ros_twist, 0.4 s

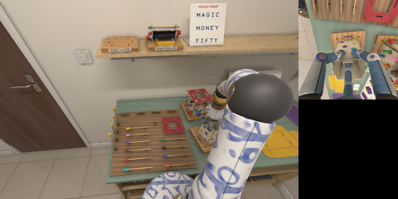R 442 -195 971, 0 -2 -100, 93 -36 1, 19, tips 0 -18 146, 15 8 146, -15 9 146. Base. Head -2 43. Camera 23 149 1564, 73 -2 -68, -3 -100 0

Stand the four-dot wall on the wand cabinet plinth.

twist: {linear: {x: 0.003, y: -0.002, z: 0.002}, angular: {x: 0.05, y: -0.02, z: 0.05}}
gripper: {position: 0.010}
thumb: {thumb_x: 0.000, thumb_y: 0.010, thumb_z: 0.000}
index: {index_x: -0.010, index_y: -0.005, index_z: 0.000}
middle: {middle_x: 0.010, middle_y: -0.005, middle_z: 0.000}
cmd_vel: {linear: {x: 0.000, y: 0.000}, angular: {z: 0.000}}
head: {pan: 0.00, tilt: 0.00}
